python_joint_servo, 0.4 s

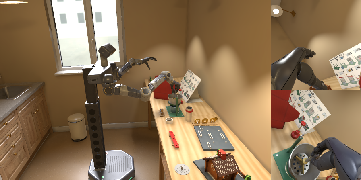R joints 6 82 -60 52 56 -68 10, 685 9 220, 7 0 -100, 86 50 6, 2, tips 15 37 124, 24 54 125, 6 55 125, -10 43 56, -22 42 51. L joints 83 68 -54 118 32 -59 37, 520 420 400, 73 22 -64, -62 -19 -76, 96, tips 15 12 123, 21 -106 124, 4 -106 125, -13 -107 122, -28 -104 102. Torso joints 612. Base. Camera 256 -1721 942, 2 93 -37, 100 -4 -4
right.servo_j([0.104, 1.434, -1.047, 0.912, 0.974, -1.191, 0.170])
right.gripper.move(0.002)
right.move_thumb(0.015, 0.037, 0.124)
right.move_index(0.024, 0.054, 0.125)
right.move_middle(0.006, 0.055, 0.125)
right.move_ring(-0.010, 0.043, 0.056)
right.move_little(-0.022, 0.042, 0.051)
left.servo_j([1.447, 1.195, -0.945, 2.067, 0.555, -1.031, 0.651])
left.gripper.move(0.096)
left.move_thumb(0.015, 0.012, 0.123)
left.move_index(0.021, -0.106, 0.124)
left.move_middle(0.004, -0.106, 0.125)
left.move_ring(-0.013, -0.107, 0.122)
left.move_little(-0.028, -0.104, 0.102)
torso.move(0.612)
base.move(0.000, 0.000, 0.000)

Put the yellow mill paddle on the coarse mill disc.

right.servo_j([0.105, 1.415, -1.051, 0.913, 0.964, -1.176, 0.171])
right.gripper.move(0.000)
right.move_thumb(0.018, 0.055, 0.116)
right.move_index(0.021, 0.043, 0.120)
right.move_middle(0.005, 0.046, 0.121)
right.move_ring(-0.010, 0.043, 0.055)
right.move_little(-0.021, 0.042, 0.051)
